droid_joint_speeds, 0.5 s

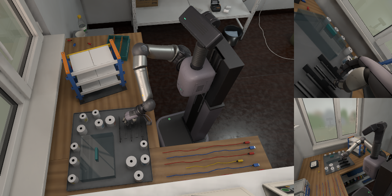R joints 117 3 62 106 -111 -74 118, 469 102 109, 10 -2 -99, 98 -17 10, 14, tips 12 26 105, 20 52 105, 5 53 105, -8 34 55. Torso joints 704. Base. Camera 523 646 1207, -15 -52 -84, -96 28 0

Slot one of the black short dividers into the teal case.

[-0.04, -0.03, -0.04, -0.02, -0.04, 0.02, 0.04, 0.82, 0.000, 0.000, 0.000, 0.000, 0.000, 0.000, 0.000, 0.000, 0.000, 0.000, 0.000, 0.000, 0.000, 0.000, 0.000, 0.000]
